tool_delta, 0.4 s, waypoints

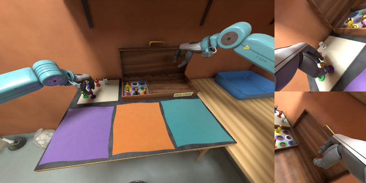R 218 226 470, -16 95 25, -52 -30 80, 11, tips 15 28 124, 16 65 125, 7 44 74. L -272 355 393, 1 100 9, -13 9 -99, 28, tips 15 -26 124, 22 -68 126, 4 -68 125. Base. Head -3 43. Camera 426, 0 68 73, 100 0 0

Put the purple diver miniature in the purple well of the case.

R500500500500500500501t500500500i500500500m500500499 L500500500500500500491t500495500i500505500m500504500 B500500500 E500499
